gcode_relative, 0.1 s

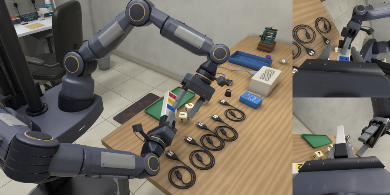R 490 226 172, -22 97 7, 66 10 74, 28. L 539 243 215, -18 -64 -74, -63 -51 59, 66. Camera 778 -319 701, -47 66 -58, 82 58 -1

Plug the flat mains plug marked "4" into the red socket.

T1 G91 G1 X0.0 Y0.0 Z0.0 A0.0 B0.0 C0.0 S0.0
T2 G91 G1 X2.1 Y21.5 Z-5.3 A2.5 B-1.2 C2.6 S65.6
